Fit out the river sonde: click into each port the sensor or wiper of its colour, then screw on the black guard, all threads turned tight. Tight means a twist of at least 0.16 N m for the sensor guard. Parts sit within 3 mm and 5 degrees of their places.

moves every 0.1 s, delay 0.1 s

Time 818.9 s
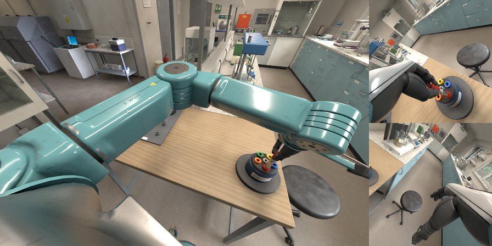C542 R636547249500600500555500583096t515488623i521606624m504606625e610517160 L572582311499600502443501418007t516464625i525442625m506441625e494532326 E534542

hold
L500501500t501494498i499503499m500503498
Lt501500500i500501500m500501500
L500499500t500501500i500499500m500499500
L500496500t500501500i500498500m500498500
L500490500t500502500i500497500m500497500
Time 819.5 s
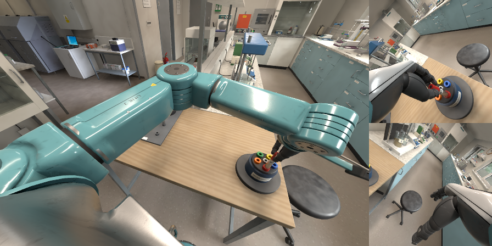C542 R636547249500600500555500583096t515488623i521606624m504606625e610517160 L572583311499600502443501418010t516466625i525442626m506441626e494532326 E534542

L501485501t500502500i500497500m500497500
L502484504499500499500t500507500i500493500m500493500
L504488508498500499500i499494500m500495500e497492501
L507494513
L508500514t499502500
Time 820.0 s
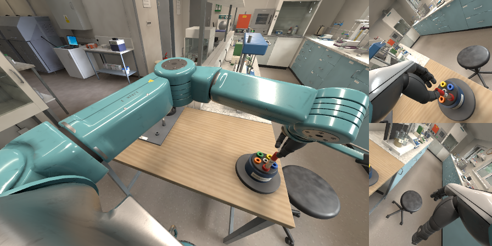C542 R636547249500600500555500583096t515488623i521606624m504606625e610517160 L573576312500600500443500418022t516472625i524435626m506434625e493529326 E534542

L505507509
L502511503
L500513500
L498516499
L498517499t500501500
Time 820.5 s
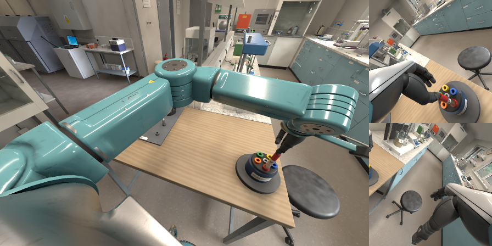C542 R636547249500600500555500583096t515488623i521606624m504606625e610517160 L575578316501600500443500418025t514473624i524433626m506433625e494531327 E534542

hold
hold
Lt501502501
hold
L499507502t502503501
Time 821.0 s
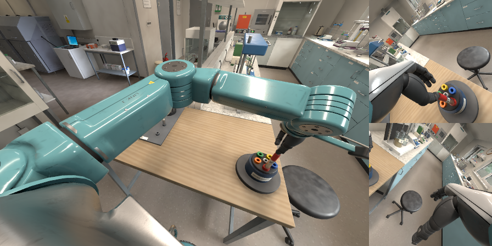C542 R636547250500600500555500583096t515488623i521606624m504606625e610518160 L575578316501600499443499418023t514472624i524433626m506433625e494531327 E534542

L498492502
L489480508
L473473516e473483515
L459479523t499500500
L453489528t499499500
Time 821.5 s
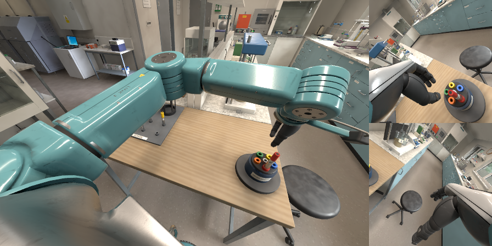C542 R636547249500600500555500583096t515488623i521606624m504606625e610517160 L565570322500600500443500418026t516474624i524433626m506433625e484526332 E534542

L453498529
L453502529e448503518
L453503528e447503514
L453504528e447505510
L453505529e446507506
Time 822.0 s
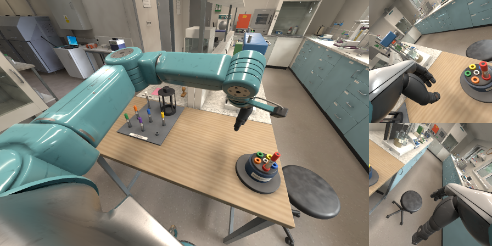C542 R636547249500600500555500583096t515488623i521606624m504606625e610517160 L543570335501600500443500418025t515473624i524433626m506433625e462527339 E534542

L453506529e446508502
L453505529e446508498
L453505528e446508494
L453505529e450508490
L453505529e452507486
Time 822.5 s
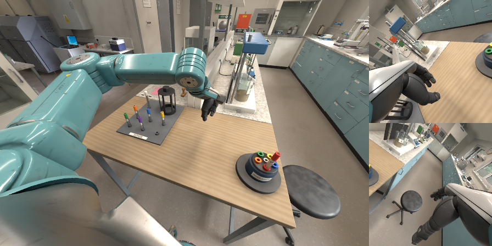C542 R636546249500600500555500583096t515488623i521606624m504606625e609517160 L515572351500600500443500418025t515473624i524433626m506433625e428531338 E534542

L453505528500499500500e453506483
L453505528
L453506529
L453505530
L453505529
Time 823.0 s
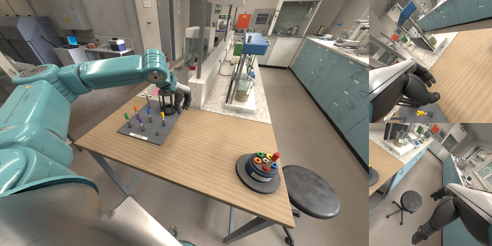C542 R636547249500600500555500583096t515488623i521606624m504606625e610517160 L491575366501600500443500418025t515473624i524433626m506433625e406535328 E534542

L453506528
L453505528
L453505529
L453505529
L453506528
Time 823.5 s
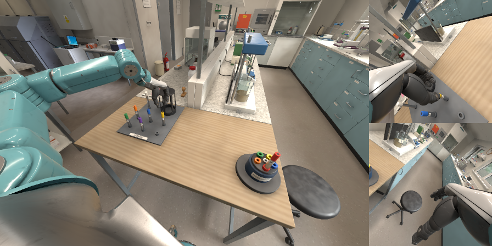C542 R636547249500600500555500583096t515488623i521606624m504606625e610517160 L466578381501600500443500418025t515473624i524433626m506433625e394538318 E534542

L453506528
L453506529
L453507529
L453508528
L454513528
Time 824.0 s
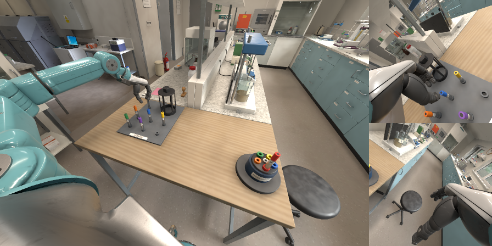C542 R636547249500600500555500583096t515488623i521606624m504606625e610517160 L441582395501600500443500418025t515473624i524433626m506433625e391538314 E534542

L456517527
L464522522
L476524515
L487520508501499501500
L495510503
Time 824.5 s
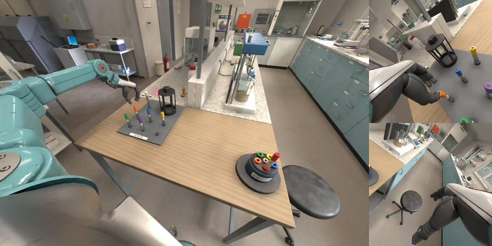C542 R636547249500600500555500583096t515488623i521606624m504606625e610517160 L425592405500600500444500417025t515473624i524433626m506433625e393540317 E534542

hold
hold
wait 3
L501500499
hold
hold
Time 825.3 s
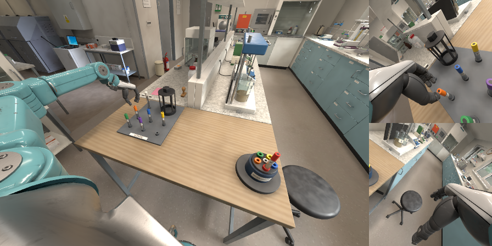C542 R636547249500600500555500583096t515488623i521606624m504606625e610517160 L425592405500600500444500417025t515473624i524433626m506433625e393540317 E534542

hold
L499506500
L499512500
L499515500
L500515500499500500500t500497500i500504500m500503500
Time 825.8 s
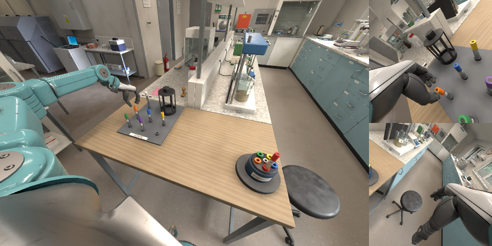C542 R636547249500600500555500583096t515488623i521606624m504606625e610517160 L425596405500600500444500417025t515473624i524433626m506433625e393540317 E534542

L500515500t500495500i500506500m500505500
L500513500t500495500i500506500m500505500
L499509500t500495500i500506500m500505500
L500505500t500496500i500506500m500505500
Lt500496500i500506500m500505500
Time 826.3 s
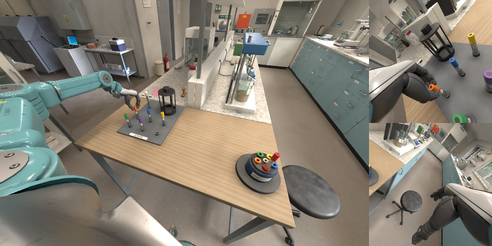C542 R636547249500600500555500583096t515488623i521606624m504606625e610517160 L425602405500600499444500417011t515467625i524441626m506440626e394541318 E534542

L500501500t499500500i500502500m500506500
Lt500496499i499503499m500502499
Lt501490497i499504498m500502498
Lt501488496i499504498m500502497
Lm500504498
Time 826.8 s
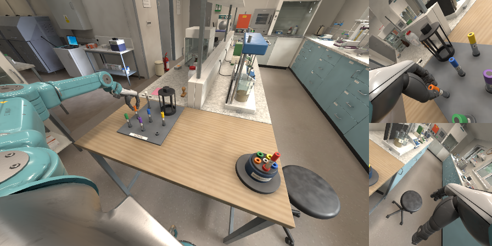C542 R636547249500600500555500583096t515488623i521606624m504606625e610517160 L425602405500600499444500417008t515466624i524443626m506441625e394541318 E534542

Lt501490497i499506498m500506498
L500496500
L500489500
L502476499
L505463497
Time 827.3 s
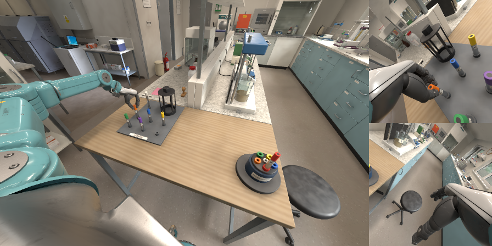C542 R636547249500600500555500583096t515488623i521606624m504606625e610517160 L425598405500600499444500417008t515466624i524444625m507442625e393541317 E534542

L512455493t501488496i498506498
L522454487m499506497
L532460480500501500500
L539469475i499507498
L544478473
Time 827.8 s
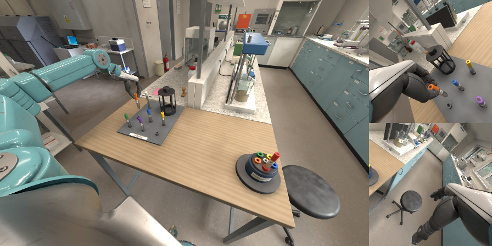C542 R636547249500600500555500583096t515488623i521606624m504606625e610517160 L436578398500600500444500417007t515465624i524443626m506442625e391538315 E534542

L547485471
L549491470
L550495469
L549497469
L549498470
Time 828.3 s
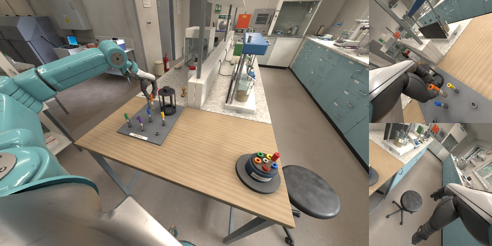C542 R636547249500600500555500583096t515488623i521606624m504606625e610517160 L463572382500600500444500417007t515465624i525444626m506442625e393538317 E534542

L549498470e516497517
L549498470
L549497469
L549498469
L549497470
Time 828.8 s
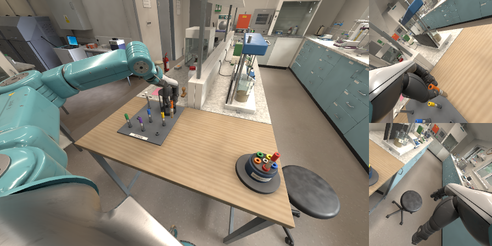C542 R636548249500600500555500583096t515488623i521606624m504606625e610517160 L486571367500600500444500417007t515465624i525444626m506442625e402537325 E534542

L549497470e539495523
L549497469e542492521
L549497469
L549497469
L549498470
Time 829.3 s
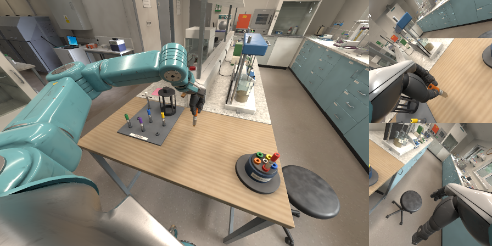C542 R636548250501600500555500583096t515488623i521606624m504606625e610518160 L512570352500600500444500417007t515465624i525444626m506442625e423535337 E534542

L549497470500501499500e555492509
L549497470
L549497469
L549497469
L549500469
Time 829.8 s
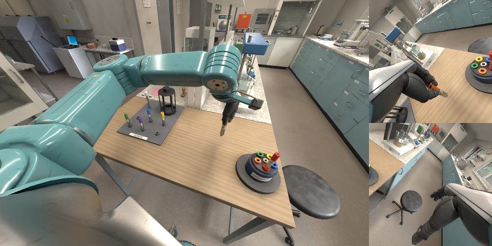C542 R636547249500600500555500583096t515488623i521606624m504606625e610517160 L537568336500600500443500418007t515465624i525444626m506442625e452532341 E534542

L549502470e555494487
L548506470
L547511470
L538518476
L524522485
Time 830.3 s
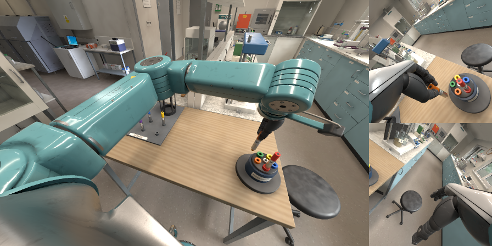C542 R636547249500600500555500583096t515488623i521606624m504606625e610517160 L564572319500600500443500418007t515465624i525444626m506442625e484531332 E534542

L511519494
L503510498
L500502500
hold
hold
hold
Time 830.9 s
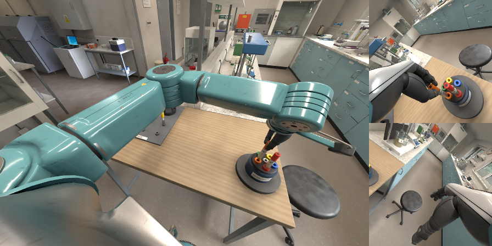C542 R636547249500600500555500583096t515488623i521606624m504606625e610517160 L567577318501600500443500418007t515465624i525444626m506442625e487534331 E534542

L500500500
L500501500
L501502501501500499500
L501504501502500499500
L501505500
L501506500
L500507500
